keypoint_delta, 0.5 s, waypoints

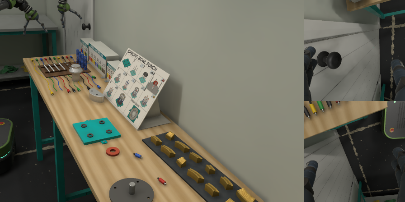R -781 620 2233, 13 99 3, -95 13 -27, 126, tips 0 -75 146, 12 74 147, -12 74 147. L -566 571 2431, 46 88 13, -85 48 -24, 126, tips 0 75 145, 12 -74 147, -12 -74 147. Base. Camera 783, 4 44 90, 100 -9 0

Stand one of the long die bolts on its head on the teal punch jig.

R500500500m500500500 L500500500 B510413597
